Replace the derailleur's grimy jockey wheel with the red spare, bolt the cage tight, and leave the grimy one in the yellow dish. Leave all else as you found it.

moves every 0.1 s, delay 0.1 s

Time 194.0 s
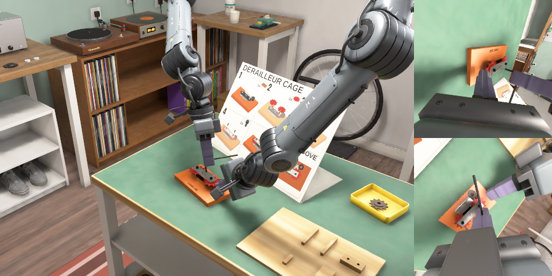C529 R502651484519593469511466407003e479551572 L510661475461567564466425557003e576548421

R489493503472481498500 L505476504
R491495504478486499500 L504476506
R494497502485491500500 L505477506
R497499501492496501500 L505477505
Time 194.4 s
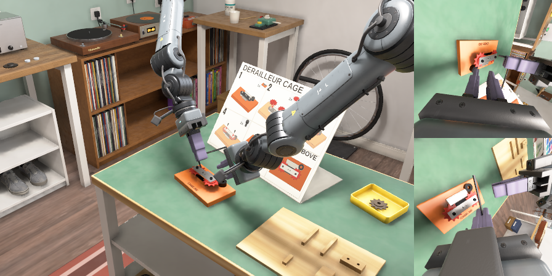C529 R498648485534575443534433433003e475548584 L512650477461567563466426557020e581542413

L504478506
R500500500500500500500 L500484509500500499500
L496490512499500499500
L493495514
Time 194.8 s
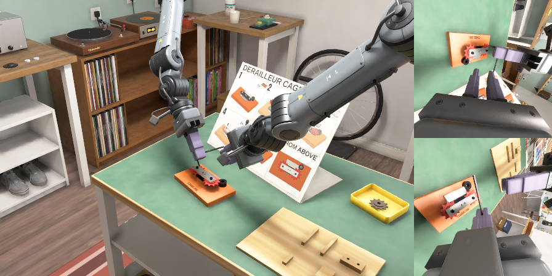C529 R497648486536571439536429439003e475548585 L514641480462567563465426558020e584538408

L492498516499500499500
L491500515498500499500
L491500515498500499500
L494501510
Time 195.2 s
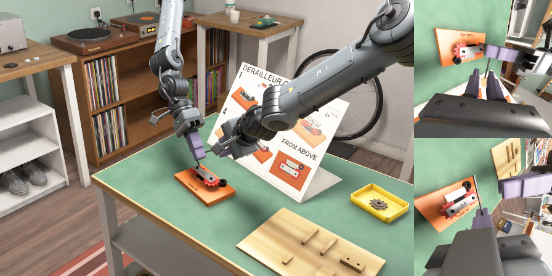C529 R497648486536571439536429439003e475548585 L510640487463569562464428559020e580539410

L496501507499500499500e491500502
hold
hold
L500500500
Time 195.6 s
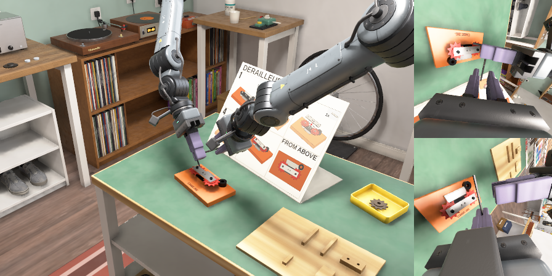C529 R497648486536571439536429439003e475548585 L508640490463571561463429560020e577540412

hold
hold
hold
L499502501
L498504503
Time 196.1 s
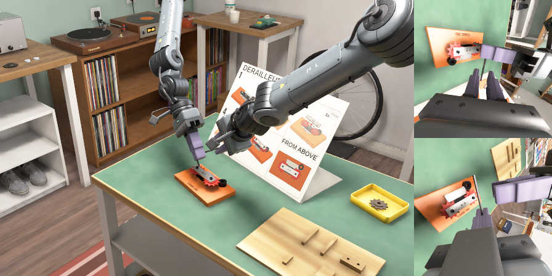C529 R497648486536571439536429439003e475548585 L508640490463571561463429560020e577540412

L497506506
L495508508
L494510508
L495509508
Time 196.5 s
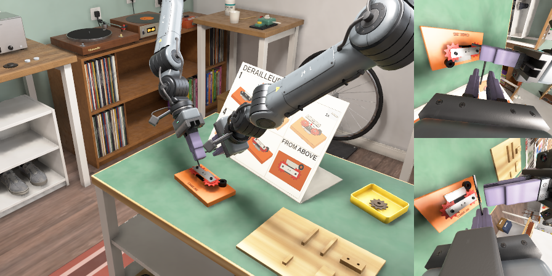C529 R497648486536571439536429439003e475548585 L506643493464571561463429560020e575542414

L497507506
L498504504
L499502502
hold
